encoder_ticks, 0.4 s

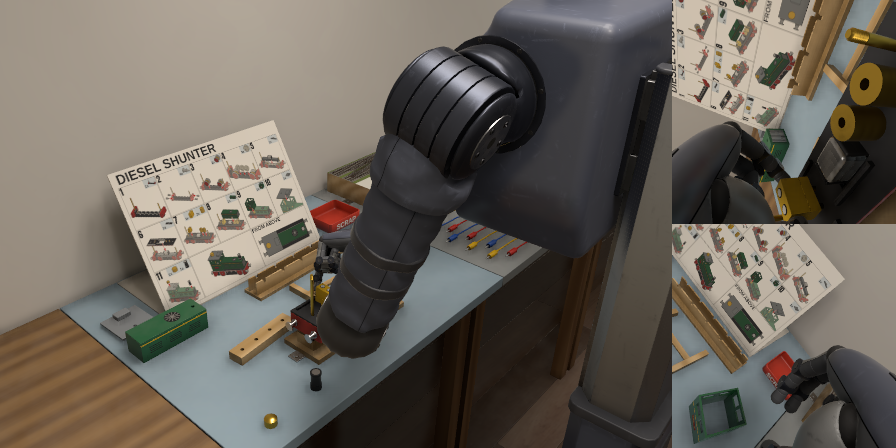R joints 42 82 -61 127 54 -47 35, 439 -300 261, 0 0 -100, 94 34 0, 32, tips 15 23 124, 24 70 125, 6 70 125, -10 40 66, -21 39 60. L joints 19 4 -70 95 -32 -109 45, 401 42 107, 3 61 -79, -100 2 -2, 18, tips 15 -24 124, 15 -68 125, 6 -45 63, -10 -43 56, -22 -42 50. Torso joints 819. Base. Camera -257 766 774, 58 -66 -48, -75 -66 0
2526,2985,1359,3497,2662,1516,2442,32,15,23,124,24,70,125,6,70,125,-10,40,66,-21,39,60,2266,2094,1252,3123,1680,812,2560,18,15,-24,124,15,-68,125,6,-45,63,-10,-43,56,-22,-42,50,819,0,0,2048

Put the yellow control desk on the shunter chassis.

2527,2984,1359,3496,2663,1515,2442,32,15,23,124,24,70,125,6,70,125,-10,40,66,-22,39,59,2260,2094,1251,3104,1679,829,2572,2,15,-36,121,17,-56,122,6,-45,63,-10,-43,56,-22,-42,50,819,0,0,2048
